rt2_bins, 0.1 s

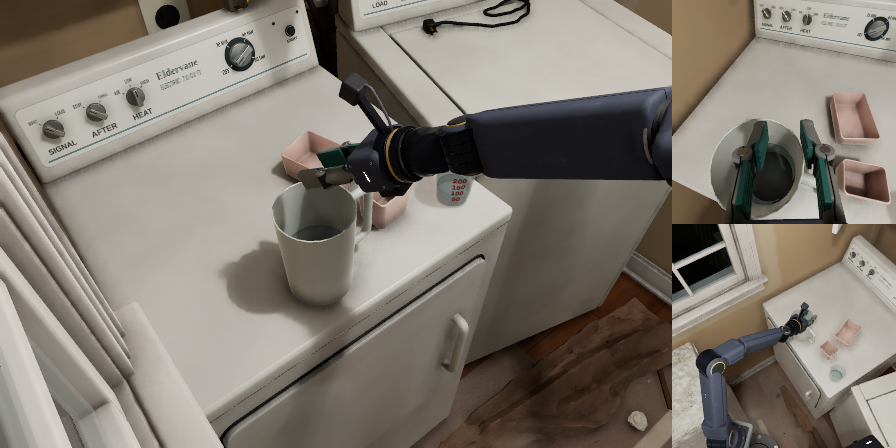R 682 -224 1123, 77 -34 -53, -40 -92 1, 34. Camera 568 303 1618, 12 -65 -75, -99 -15 -3

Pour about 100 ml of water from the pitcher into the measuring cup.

0 125 126 127 128 131 142 164
